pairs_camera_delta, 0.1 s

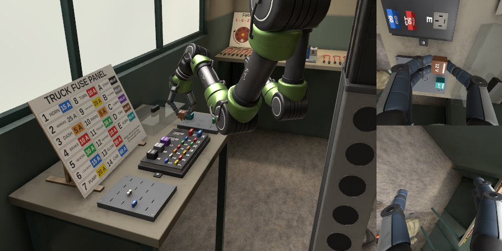R 283 -103 1620, -12 47 88, -31 -86 41, 126, tips 0 -75 146, 12 74 147, -12 74 147. L -23 -51 1307, 6 92 39, -93 -10 36, 22, tips 0 20 144, 12 -19 146, -12 -20 146. Base. Camera 572, 0 -91 -41

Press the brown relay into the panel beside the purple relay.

R: position x=+0 y=+0 z=+0 rotation rx=+0.1 ry=+0.0 rz=+0.0 index index_x=+0 index_y=+0 index_z=+0 middle middle_x=+0 middle_y=+0 middle_z=+0 | L: position x=-22 y=+28 z=-60 rotation rx=-0.4 ry=+0.2 rz=-0.5 grip=-15 thumb thumb_x=+0 thumb_y=-21 thumb_z=-10 index index_x=+0 index_y=+19 index_z=-7 middle middle_x=+0 middle_y=+18 middle_z=-7
